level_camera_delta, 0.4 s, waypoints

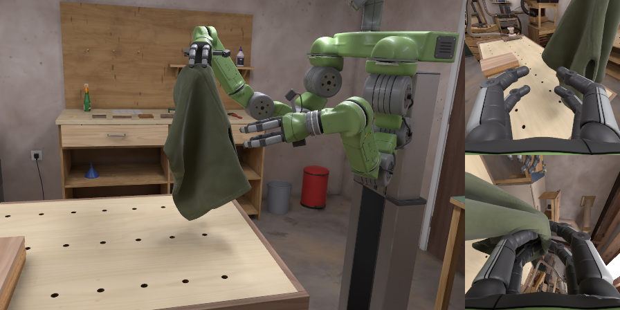R -97 70 1233, -1 35 -94, 0 -94 -35, 0, tips 19 -3 146, 18 14 148, -18 12 148, -18 -5 146. L 56 217 1035, -91 28 31, 33 1 95, 44, tips 18 30 147, 18 -30 146, -18 -30 146, -18 30 146. Base. Camera 1478, 1 25 97, 100 -5 0

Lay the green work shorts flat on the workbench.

R476497494500526500500t499533476i500448459m500450459r500544463 L500500500500500500501t500500500i500500500m500500500r500500500 B500500500
